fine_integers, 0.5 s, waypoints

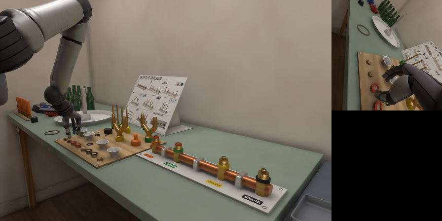R 378 49 48, 3 2 -100, 93 38 3, 33, tips 13 17 104, 20 63 105, 5 62 105, -8 34 55. Base. Camera -184 -717 318, 85 49 -20, 50 -87 -1
37789,4945,4768,17468,25945,445,3330,1278,1661,10410,1985,6264,10502,526,6237,10549,-835,3360,5544,0,0,0

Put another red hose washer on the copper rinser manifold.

37725,4881,3449,17470,25945,439,3332,1293,1649,10410,1982,6189,10517,525,6209,10441,-836,3351,5513,-26,-13,0
